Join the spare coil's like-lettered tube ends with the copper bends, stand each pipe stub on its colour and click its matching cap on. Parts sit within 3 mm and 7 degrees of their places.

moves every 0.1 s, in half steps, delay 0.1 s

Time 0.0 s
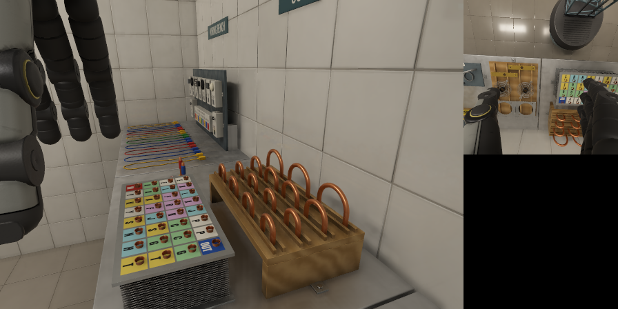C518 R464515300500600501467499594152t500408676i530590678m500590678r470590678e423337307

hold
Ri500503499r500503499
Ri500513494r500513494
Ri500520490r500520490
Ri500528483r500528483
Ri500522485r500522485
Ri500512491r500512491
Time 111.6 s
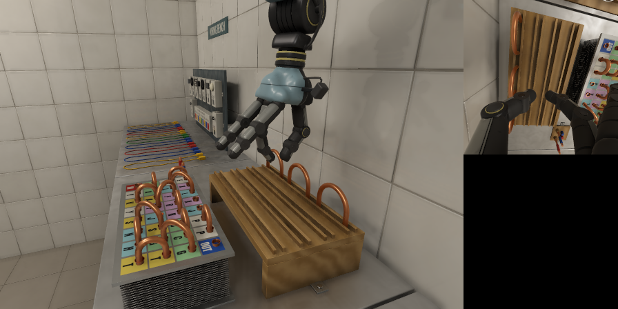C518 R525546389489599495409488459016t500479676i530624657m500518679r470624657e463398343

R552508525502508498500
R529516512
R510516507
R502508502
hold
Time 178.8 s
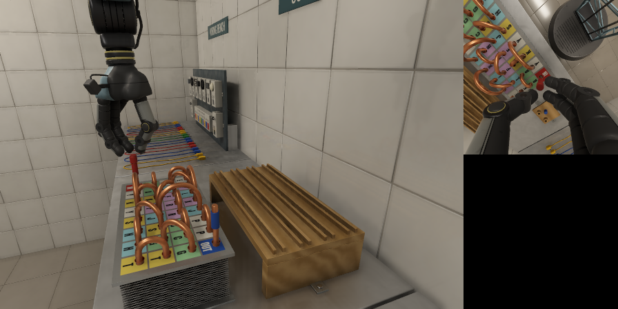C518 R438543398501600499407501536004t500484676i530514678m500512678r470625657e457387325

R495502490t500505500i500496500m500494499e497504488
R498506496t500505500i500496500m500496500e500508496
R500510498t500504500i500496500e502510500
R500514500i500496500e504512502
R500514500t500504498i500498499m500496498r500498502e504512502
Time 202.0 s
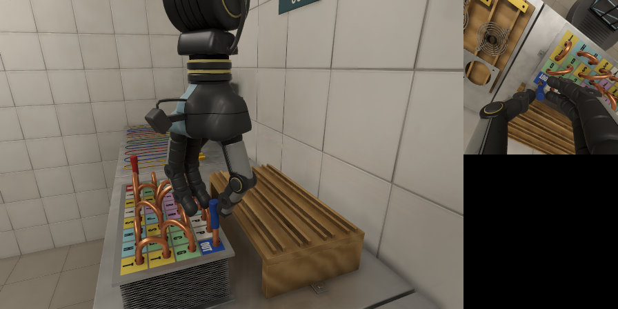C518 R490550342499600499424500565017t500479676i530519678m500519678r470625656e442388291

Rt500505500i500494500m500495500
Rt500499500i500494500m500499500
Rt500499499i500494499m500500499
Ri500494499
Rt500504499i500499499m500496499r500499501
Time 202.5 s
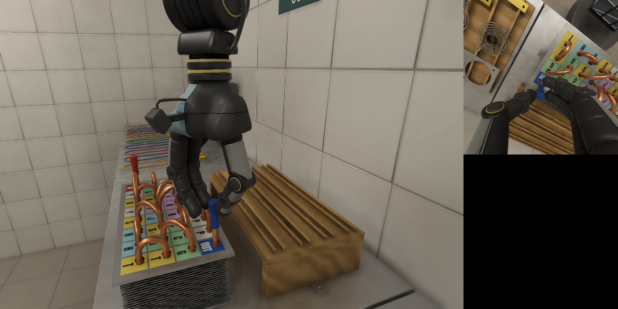C518 R490550342499600499424500565015t500480676i530511678m500518678r470625656e442388291

Rt500505499i500499499r500494505
Rr500493506
R500496500m500496499r500493506
R500492500m500495498r500492506
R500488500
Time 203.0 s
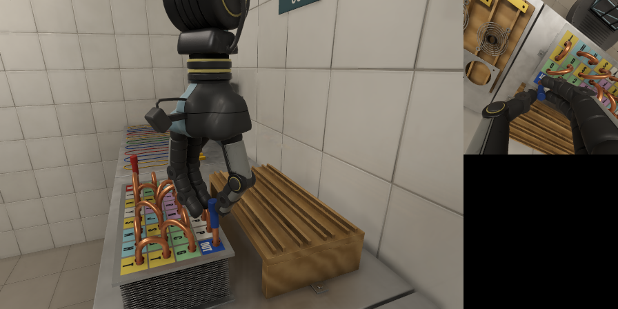C518 R491549342499600499424500565013t500481676i530509677m500518679r470618662e442388291

hold
R500496500r500496502
hold
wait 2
R498506500
R498512500
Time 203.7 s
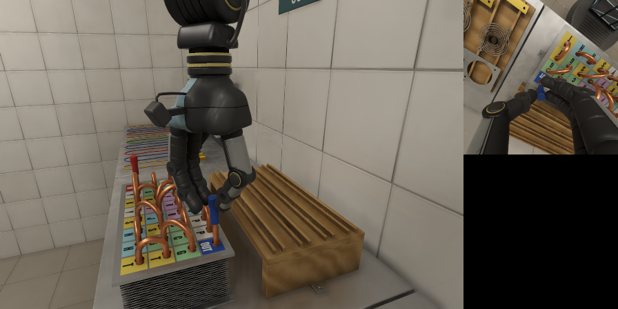C518 R491548342499600499424500565013t500481676i530509677m500517678r470610667e441387291

R500512500
R502506500t500502499m500497499
R500502500t500501500m500499500
Rt500499500m500501500
Ri500501500
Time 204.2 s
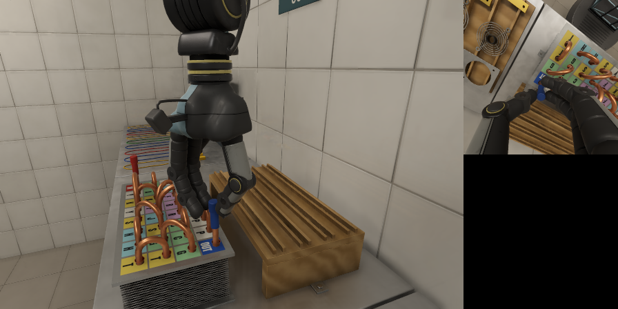C518 R491550342499600499424500565013t500481676i530509677m500518679r470610667e442388292

Rt500499500i500502500m500501500
Rt500498500m500501500
Rt500496500i500504500m500503500
Rt500494500i500509501m500506500r500505497
Ri500511501m500504500r500509494
Rt500498500i500509501r500511492
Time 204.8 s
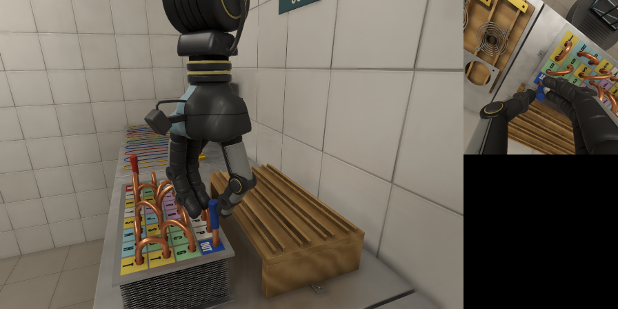C518 R490550342499600499424500565021t500477676i530513677m500521679r470611667e442388292

Rm500500499r500509493
Ri500503500r500506495
R500496500
R500480500r500502498e494488494
R500460500e488472493
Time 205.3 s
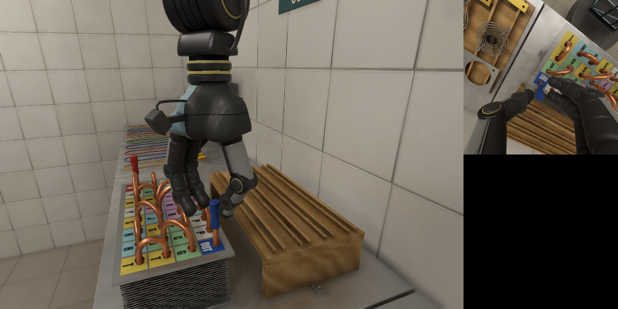C518 R490550342499600499424500565025t500475676i530523678m500523678r470623658e442388292

R500436500e479454491
R498418502t500498500i500502500m500502500e473442492
R500412500t500495500i500505500m500505500e471438492
R498420500t500491500i500508500m500508500e471444492
R500440500t500489500i500511500m500510500e478458495
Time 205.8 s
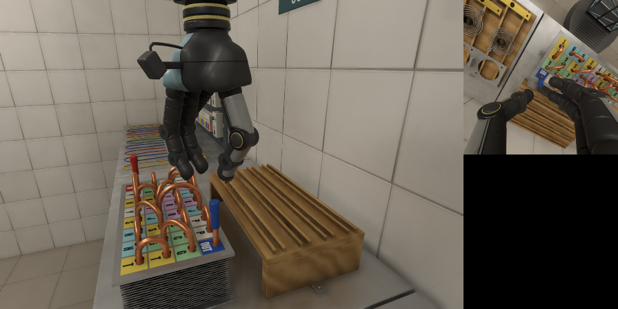C518 R490532342500600499424500565028t500473676i530525678m500525678r470624657e436375290

R500458502m500508500e486474499
R500478500e492488499
Re498498498
hold
hold
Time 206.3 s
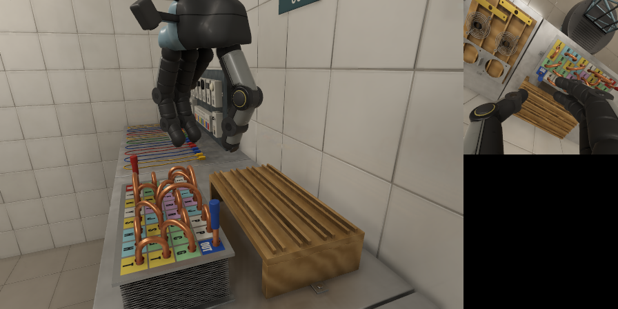C518 R490522342499600499424500565049t500463676i530535678m500535678r470624657e433368289

hold
R500500502
hold
R500500500
hold
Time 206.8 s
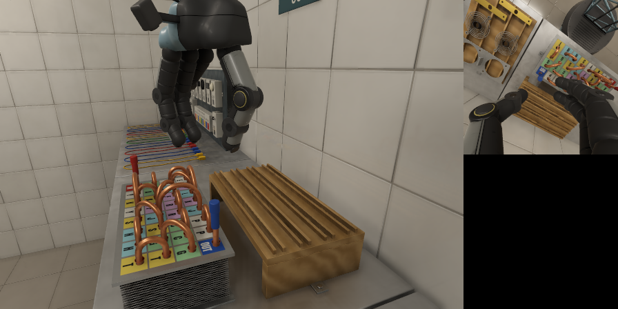C518 R490522342499600499424500565049t500463676i530536678m500535678r470624657e433369289

hold
hold
hold
hold
hold
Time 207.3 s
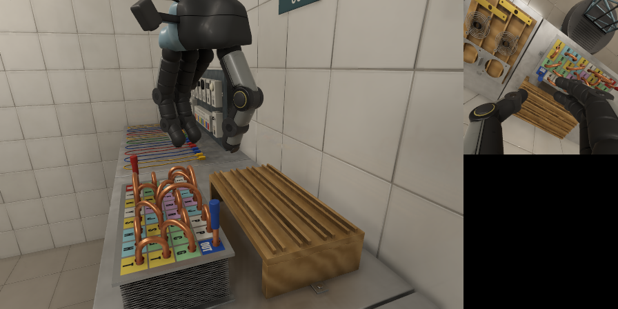C518 R490522342499600499424500565049t500463676i530536678m500535678r470624657e433369289

done
